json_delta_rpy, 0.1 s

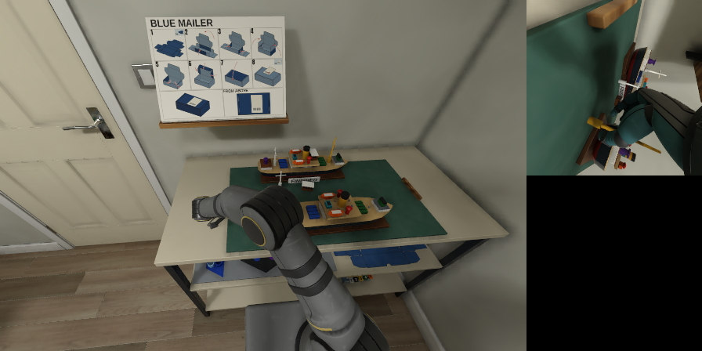R 444 124 50, -28 -77 -57, 94 -34 0, 19, tips 13 17 104, 13 61 105, 5 36 62. Base. Head -5 44. Camera 22 153 645, 72 -6 -69, -8 -100 0

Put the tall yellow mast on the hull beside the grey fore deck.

{}
